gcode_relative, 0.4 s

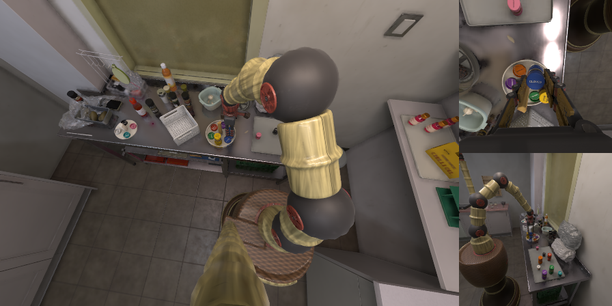R 455 325 146, 0 -1 -100, -99 -14 0, 40. Base. Camera 30 212 923, 35 10 -93, 27 -96 0

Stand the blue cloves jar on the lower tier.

G91 G1 X-1.9 Y11.6 Z-14.7 A0.0 B0.0 C0.0 S34.4
